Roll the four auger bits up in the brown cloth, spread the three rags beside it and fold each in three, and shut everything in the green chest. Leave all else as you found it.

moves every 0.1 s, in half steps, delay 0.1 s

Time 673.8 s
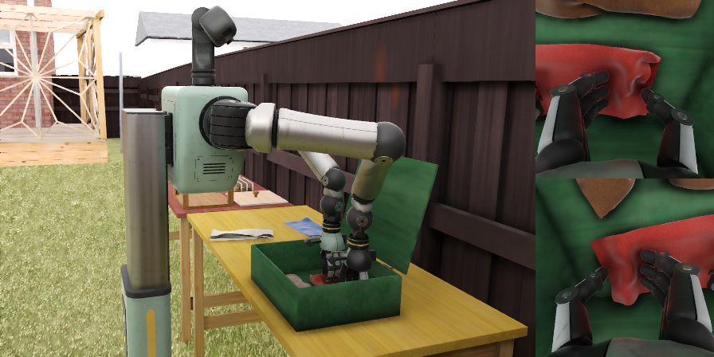C511 R573654599500600501467499594045t500467645i523531646m500531647r477531647e574535540 L559653638501600499467501594046t500532645i523469647m500469647r477469647e524536687

R496464499 L496466499
R496458499 L495460497
R493454498 L493454498
R493450498 L491450498
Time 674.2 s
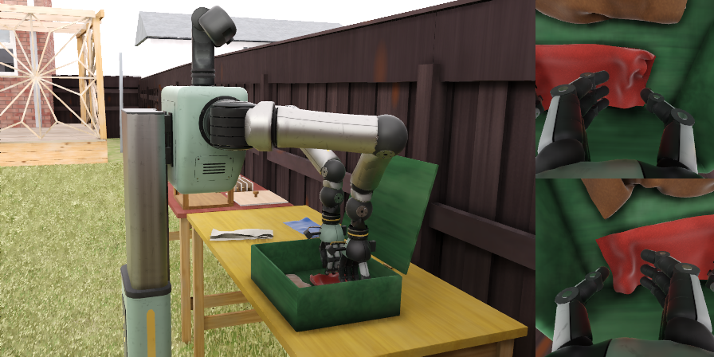C511 R572645599500600501467499594045t500467645i523531646m500531647r477531647e574530537 L558645637501600499467501594046t500532645i523469647m500469647r477469647e523531689

R491448498e500464492 L493448498e500464506
R492446500 L493446498
R493450498 L493450498
R493454498 L493456498
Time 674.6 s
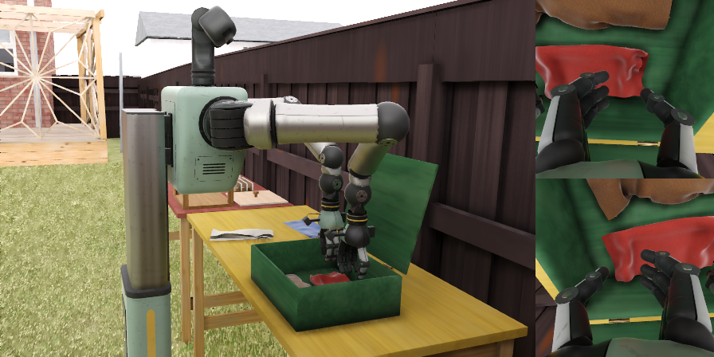C511 R571634598500600501467499594045t500467645i523531646m500531647r477531647e574523535 L557634637501600499467501594046t500532645i523469647m500469647r477469647e522523691

R494464500 L496464499
R496470501 L496470499
L496484501
R498494499
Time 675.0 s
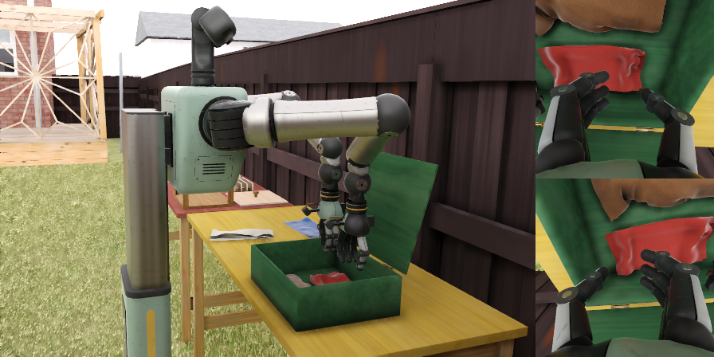C511 R570628598500600501467499594045t500467645i523531646m500531647r477531647e573520534 L557628637501600499467501594046t500532645i523469647m500469647r477469647e521519692

hold
R498498501
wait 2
R501514504 L498514499
R506530507 L497530497
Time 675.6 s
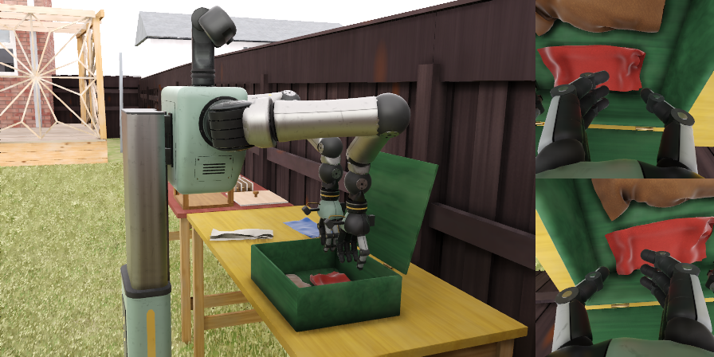C511 R570629598500600501467499594045t500467645i523531646m500531647r477531647e573520534 L557628637500600499467501594046t500532645i523469647m500469647r477469647e521520692

R506536509 L499536496
R507536511 L501536496502498499500
R507536511e501522520 L499536496e511520485
R508534508e501520520 L497534497500500500500
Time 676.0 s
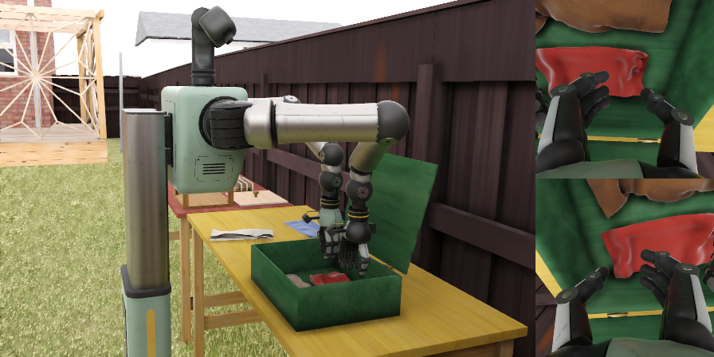C511 R572637600500600501467499594045t500467645i523531646m500531647r477531647e574525538 L557636636500600500466500594046t500532645i523469647m500469647r477469647e523525689

R506534509e499520521 L497534497
R506536507 L499536496
R506534509 L497536497
R506534507 L497534497
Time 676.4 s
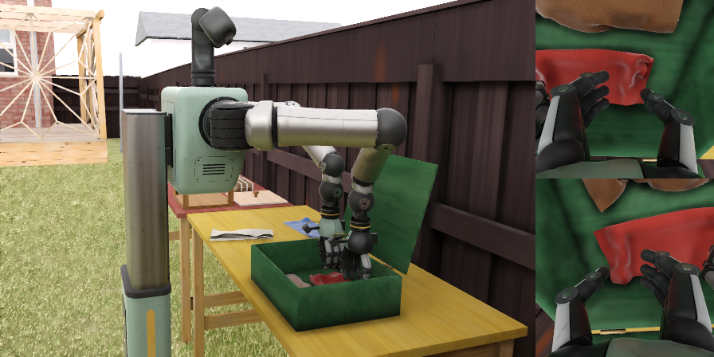C511 R574646602500600501467499594045t500467645i523531646m500531647r477531647e574530542 L557645635500600500466500594046t500532645i523469647m500469647r477469647e524531687

R503534505 L498534499
R501534502 L498534499
R498534501 L498534499
R498530501 L498530501
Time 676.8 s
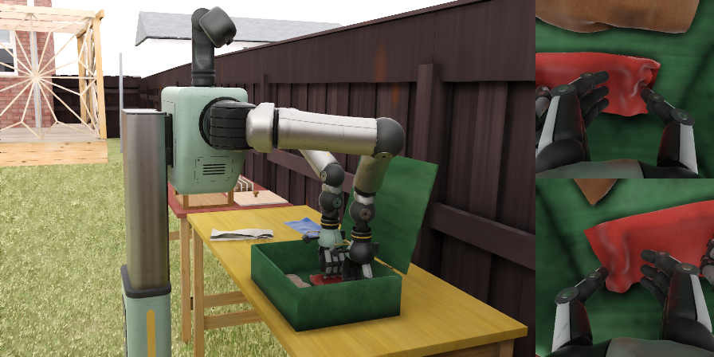C511 R575653603500600501467499594045t500467645i523531646m500531647r477531647e573536544 L557652635500600500466500594046t500532645i523469647m500469647r477469647e524537685

R498518501 L498518501
hold
hold
hold
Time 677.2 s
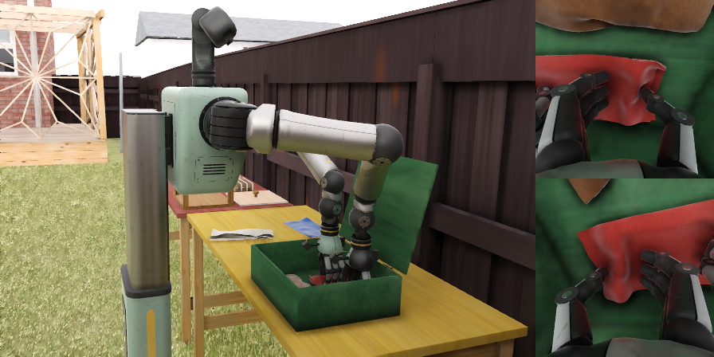C511 R575656603500600501467499594045t500467645i523531646m500531647r477531647e573537544 L557656635500600500466500594046t500532645i523469647m500469647r477469647e524538685

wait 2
R500500500 L498500501
R499500498
R498500499498498499500 L498502501
R498502499 L498502501
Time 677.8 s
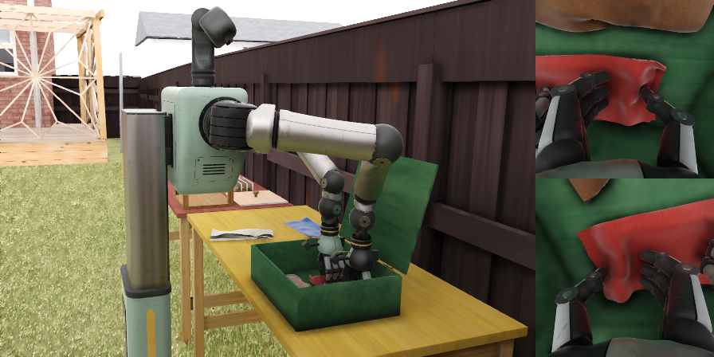C511 R575656603500600501467499594045t500467645i523531646m500531647r477531647e573537545 L557656635500600500466500594046t500532645i523469647m500469647r477469647e524539685

R498502501500500500500 L498502501
L498502499
R498500501
hold
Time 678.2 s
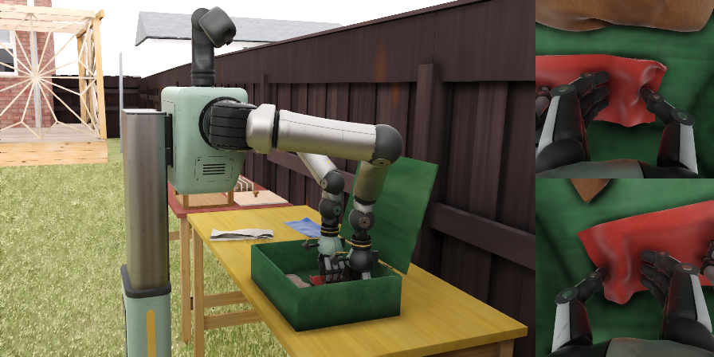C511 R575657603500600500466500594045t500467645i523531646m500530647r477530647e573538545 L557656635500600500466501594046t500533645i523470647m500469647r477469647e524539685

Li500499500
Rm500501500
Rt500498500i500502500m500503500r500502500 Lt500502500i500497500m500498500r500498500
R499500498t500494500i500506500m500507500r500507500 L497500503t500506500i500493500m500493500r500494500
R499500496t500489500i500511501m500511500r500512500 L495502505t500511500i500488500m500488500r500489500
R499500496t500487500i500516500m500515499r500516499 L495502505t500516500i500484500m500484500r500485500
R499500496i500517500m500516499r500517499 L495500503t500517500i500483500m500484500r500483500
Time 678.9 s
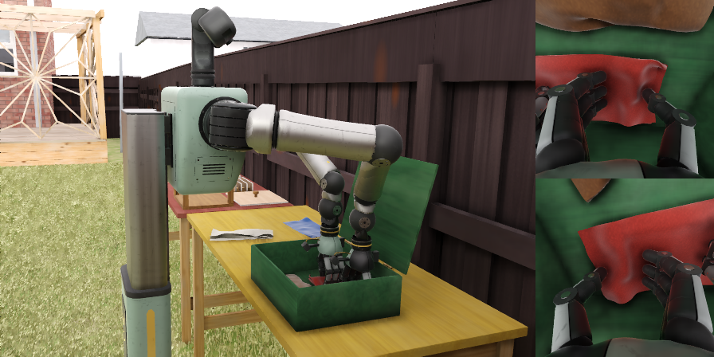C511 R576657602500600501466499594059t500461645i523537647m500538647r477538647e573538544 L557657635500600499466501594059t500538645i523463646m500463646r477463646e524539685

R500502494i500515499m500510500r500510499 L497502503t500514499i500486499m500486499r500486499
R500500494m500501500r500501500 L497502505t500503500i500491499r500490499
R500500494r500496500 L497500505t500497500r500495499
Ri500502500m500495501r500496501 L497500505502500499500i500499500m500499500r500498500
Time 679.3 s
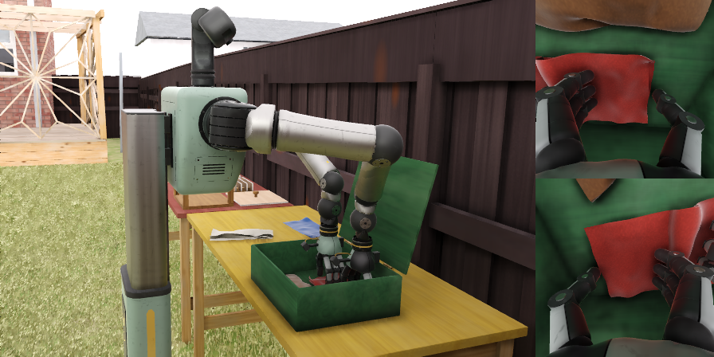C511 R576657601500600501466499594077t500454645i523552646m500549646r477549646e573538543 L556657636500600499466501594086t500551645i523448646m500448646r477448646e524539686

R499500496i500497501r500497501 L497500505i500501500m500503500r500501500
R500502494i500495501m500496501 L495500505t500498500i500503500m500507501r500503501
R500502494i500494500m500496500r500498500 L496502507i500505501m500508501r500504501
R500502494i500494500m500496500r500498500 Li500506501m500508501r500505501
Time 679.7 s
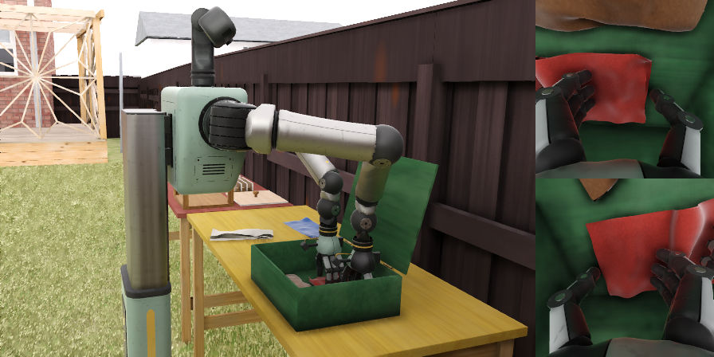C511 R576657600500600501466499594075t500453645i523550647m500546647r477546647e573538542 L556657637500600500466501594080t500547645i523448646m500450646r477448646e523539687

Ri500494500r500498500 L497502505i500506501m500507501r500506501
Rr500498500 Li500506501m500507501r500506501
Ri500496500 Li500505500
Li500505500r500505500
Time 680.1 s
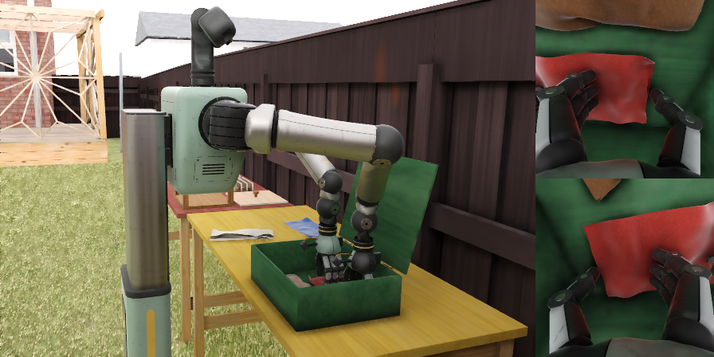C511 R576657600500600501466499594073t500453645i523546646m500544647r477545647e573538542 L556657638501600499466501594075t500547645i523453647m500455647r477453647e523539688

hold
Lt500501500r500502500
Ri500498501 Lt500496500i500503500m500503500r500502500
R498500499 Lt500493500i500504500m500504500r500503500
R497498497m500499500 L496500501t500494500i500503500
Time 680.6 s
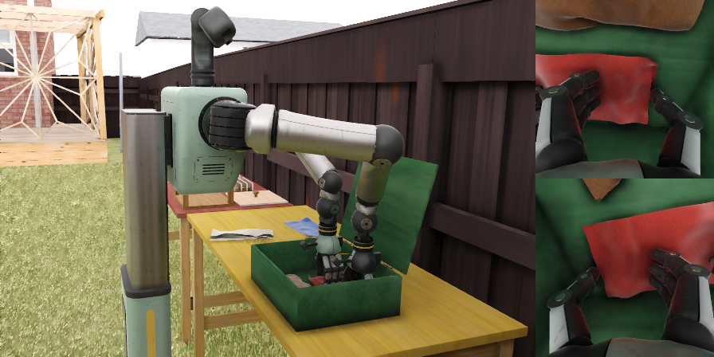C511 R576657600500600501466499594073t500453645i523545647m500544647r477544647e573538542 L556657638501600499466501594071t500545645i523457646m500457647r477456647e523539688

R497494497 L496496501t500497500i500503500m500504500
R496488499m500501500r500501500 L496490501t500498500i500503500m500504500r500503500
R494480500i500499500 L496482499t500499500i500503500
R491476498i500502500 L496474499t500501500i500499500m500499500r500501500
